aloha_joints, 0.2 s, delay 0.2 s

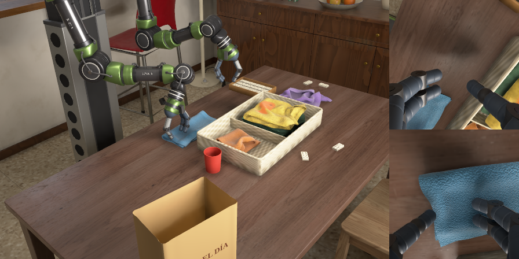R joints -29 9 83 -32 -112 -61, 458 -68 36, 1 5 -100, 12 99 5, 46, tips 0 -32 146, 12 31 147, -12 31 146. L joints 2 -3 116 -11 -74 -164, 496 255 152, 0 0 -100, 95 31 0, 32, tips 0 25 146, 12 -24 146, -12 -24 147. Torso joints 665. Base. Camera 1334 -1145 864, -51 69 -51, 82 57 -4
[0.033, -0.056, 2.019, -0.190, -1.288, -2.871, 0.25, 0.000, 0.025, 0.146, 0.012, -0.024, 0.146, -0.012, -0.024, 0.147, -0.503, 0.151, 1.447, -0.554, -1.952, -1.062, 0.37, 0.000, -0.032, 0.146, 0.012, 0.031, 0.147, -0.012, 0.031, 0.146, 0.665, 0.000, 0.000, 0.000]

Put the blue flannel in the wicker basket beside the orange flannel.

[0.033, -0.056, 2.019, -0.190, -1.288, -2.871, 0.25, 0.000, 0.025, 0.146, 0.012, -0.023, 0.147, -0.012, -0.024, 0.147, -0.495, 0.147, 1.442, -0.549, -1.937, -1.062, 0.37, 0.000, -0.032, 0.146, 0.012, 0.031, 0.147, -0.012, 0.031, 0.146, 0.665, 0.000, 0.000, 0.000]
